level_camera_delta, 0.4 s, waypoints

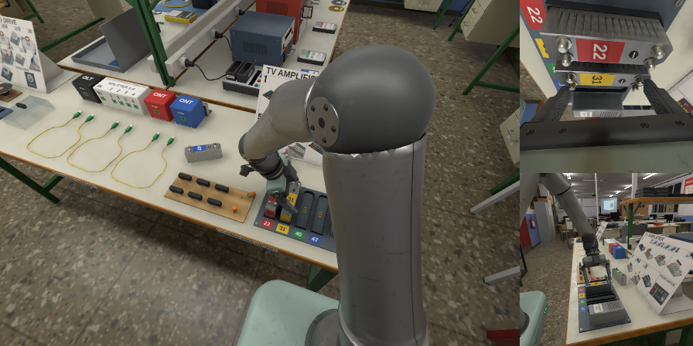R 103 597 362, 52 85 -7, 13 0 99, 105. Camera 676, 0 81 59, 100 0 0

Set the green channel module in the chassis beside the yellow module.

R500497500500500500505
